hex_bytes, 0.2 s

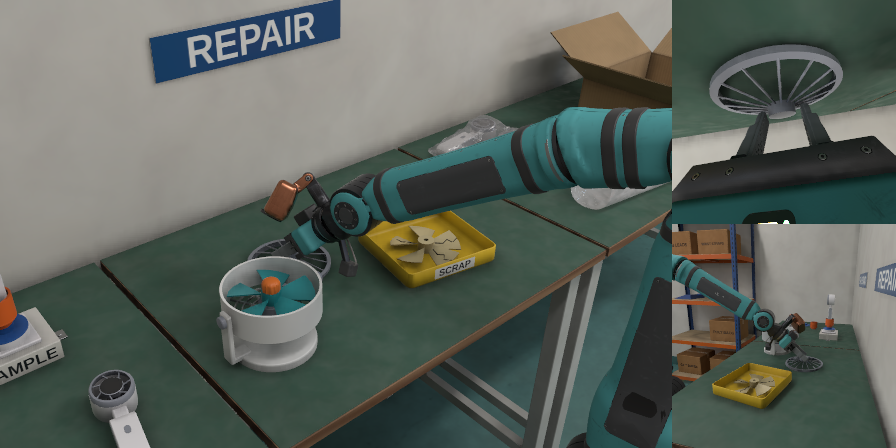R -89 718 1090, -59 68 45, -61 0 -79, 45. Camera 1559, 0 52 85, 100 0 0

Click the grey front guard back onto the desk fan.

800800800800800800DB2
